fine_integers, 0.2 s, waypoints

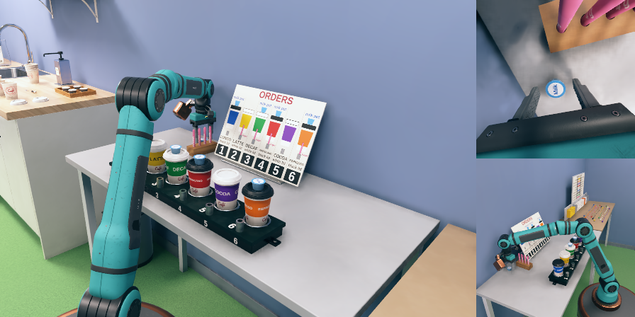R 544 650 23, 0 -1 -100, -95 -31 0, 65. Base. Camera 60 -871 572, 37 85 -37, 92 -39 2
54448,65026,2297,25368,-18447,72,6486,0,0,0

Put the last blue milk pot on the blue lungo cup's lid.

54430,65012,1923,25372,-18448,68,6486,-9,8,0
